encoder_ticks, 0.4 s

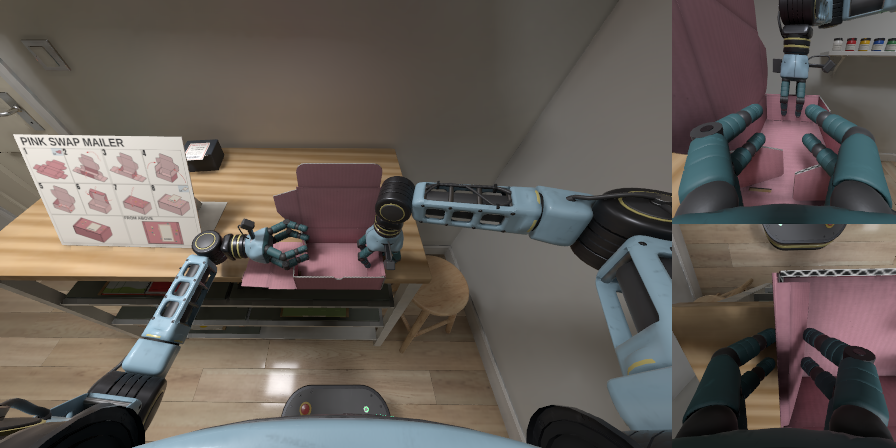R joints 86 38 -101 107 81 -78 -19, 441 -111 34, 4 0 -100, 1 100 0, 24, tips 19 -13 131, 19 27 131, -19 27 131, -19 -18 131. L joints 8 23 -9 91 112 -78 5, 449 82 90, 7 -100 0, -100 -7 0, 43, tips 19 30 131, 19 -30 131, -19 -29 132, -19 29 131. Torso joints 710. Base. Head 0 50. Camera 128 0 546, 64 0 -77, 0 -100 0
3031,2476,902,3263,2971,1165,1835,24,19,-13,131,19,27,131,-19,27,131,-19,-18,131,2134,2304,1946,3086,3325,1166,2109,43,19,30,131,19,-30,131,-19,-29,132,-19,29,131,710,0,0,2048,2047,2616

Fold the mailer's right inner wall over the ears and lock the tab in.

3028,2482,903,3260,2974,1166,1825,22,19,-11,131,19,27,131,-19,27,131,-19,-10,131,2135,2301,1943,3074,3324,1162,2102,44,19,29,131,19,-30,131,-19,-31,131,-19,33,131,709,0,0,2048,2047,2616
